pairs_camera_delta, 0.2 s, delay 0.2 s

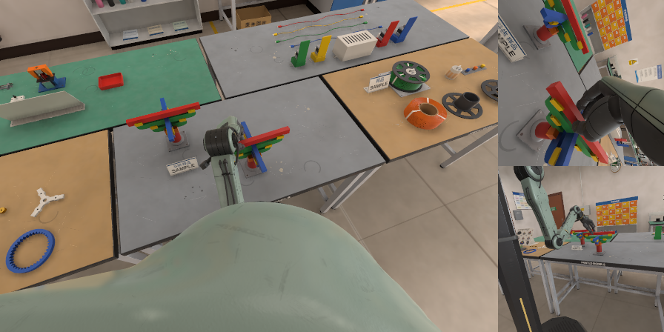R -36 -88 817, 44 27 86, -39 -80 45, 12, tips 19 38 148, 30 69 150, 7 69 150, -13 52 67. Base. Head 10 60. Camera 870, 0 -50 -86

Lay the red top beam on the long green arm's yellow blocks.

position x=+1 y=-8 z=-13 rotation rx=-0.1 ry=+0.0 rz=+0.0 grip=-12 thumb thumb_x=+2 thumb_y=+28 thumb_z=-11 index index_x=-2 index_y=-13 index_z=-6 middle middle_x=+0 middle_y=-15 middle_z=-7 ring ring_x=+0 ring_y=+0 ring_z=+0 | base forward=+0 left=+0 turn_left=+0.0
